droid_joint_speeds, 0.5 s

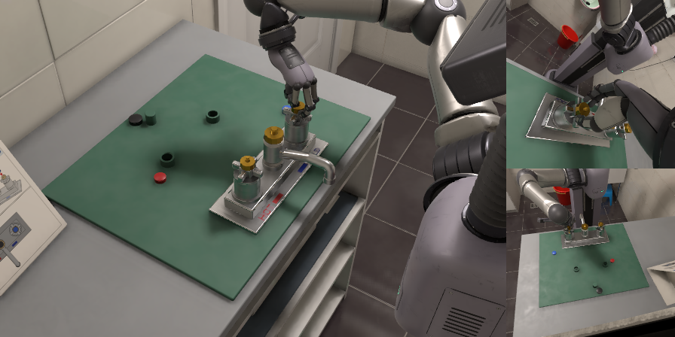R joints 136 62 50 89 -39 -113 -119, 383 -278 124, 0 0 -100, -83 55 0, 25, tips 13 20 104, 20 58 105, 6 58 105, -8 34 56. Torso joints 612. Camera 148 544 815, 26 -66 -71, -93 -37 1

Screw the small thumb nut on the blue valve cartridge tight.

[0.01, 0.01, -0.01, 0.00, 0.01, 0.02, 0.05, 0.73, 0.000, -0.002, 0.000, 0.000, -0.008, 0.000, 0.000, -0.006, 0.000, 0.000, -0.002, 0.000, 0.000]
